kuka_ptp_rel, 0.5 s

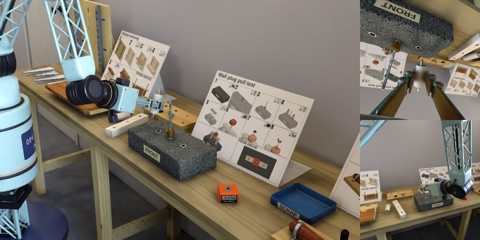R joints 41 40 122 76 70 19, 688 -167 176, 52 76 -40, -83 56 -1, 32. Torso joints 45. Base. Camera 877 -1684 766, -6 92 -39, 100 7 1

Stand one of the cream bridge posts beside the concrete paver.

PTP_REL {A1 3.03, A2 12.03, A3 5.79, A4 15.69, A5 17.13, A6 -18.46}
GRIP(0.2)
